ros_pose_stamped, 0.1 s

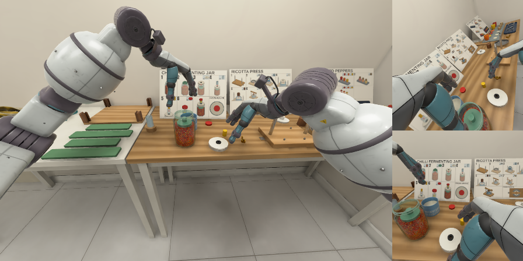R 718 -5 119, -4 52 -85, 100 8 0, 115, tips 22 -9 153, 30 125 155, 6 126 154. L 750 201 217, 0 -12 -99, -91 40 -5, 119, tips 22 12 153, 30 -127 154, 6 -128 155. Camera 268 22 380, 82 21 -53, 25 -97 0
right_pose: {position: {x: 0.7185, y: -0.0051, z: 0.1191}, orientation: {x: -0.653, y: -0.707, z: -0.184, w: 0.199}}
right_gripper: {position: 0.1146}
right_thumb: {thumb_x: 0.0216, thumb_y: -0.0094, thumb_z: 0.1529}
right_index: {index_x: 0.0298, index_y: 0.1250, index_z: 0.1547}
right_middle: {middle_x: 0.0058, middle_y: 0.1262, middle_z: 0.1545}
left_pose: {position: {x: 0.7504, y: 0.2014, z: 0.2168}, orientation: {x: 0.543, y: -0.837, z: 0.052, w: 0.033}}
left_gripper: {position: 0.1187}
left_thumb: {thumb_x: 0.0216, thumb_y: 0.0116, thumb_z: 0.1525}
left_index: {index_x: 0.0296, index_y: -0.1270, index_z: 0.1544}
left_middle: {middle_x: 0.0059, middle_y: -0.1278, middle_z: 0.1547}

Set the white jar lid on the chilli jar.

right_pose: {position: {x: 0.7236, y: 0.0013, z: 0.1133}, orientation: {x: -0.644, y: -0.729, z: -0.155, w: 0.173}}
right_gripper: {position: 0.1089}
right_thumb: {thumb_x: 0.0216, thumb_y: -0.0044, thumb_z: 0.1539}
right_index: {index_x: 0.0298, index_y: 0.1229, index_z: 0.1544}
right_middle: {middle_x: 0.0058, middle_y: 0.1252, middle_z: 0.1545}
left_pose: {position: {x: 0.7552, y: 0.2086, z: 0.2302}, orientation: {x: 0.619, y: -0.775, z: 0.097, w: 0.079}}
left_gripper: {position: 0.1180}
left_thumb: {thumb_x: 0.0217, thumb_y: 0.0114, thumb_z: 0.1530}
left_index: {index_x: 0.0297, index_y: -0.1267, index_z: 0.1546}
left_middle: {middle_x: 0.0058, middle_y: -0.1275, middle_z: 0.1547}
